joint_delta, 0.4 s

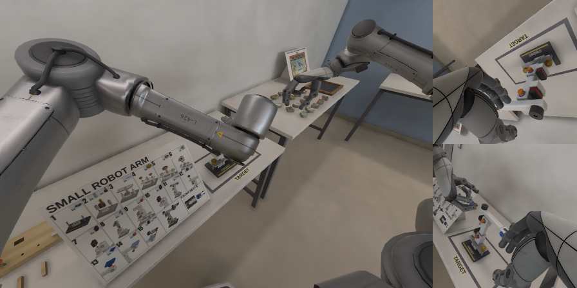R joints 67 84 -49 80 136 -78 -43, 622 -432 351, -9 26 -96, 50 85 18, 38, tips 14 23 134, 25 78 135, 7 77 136, -11 43 72. L joints 106 18 -90 114 49 -84 -12, 583 -157 320, 92 29 -25, -1 67 74, 39, tips 14 -23 134, 26 -78 135, 7 -79 135, -11 -44 71. Torso joints 667. Base. Camera 138 -21 633, 74 -15 -66, -20 -98 0

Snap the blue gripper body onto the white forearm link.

R499500500500500501499499t500500500m500501500r500500499 L463709597608606618366525t498513499i500487500m500488500r500500499 T501 B500500500
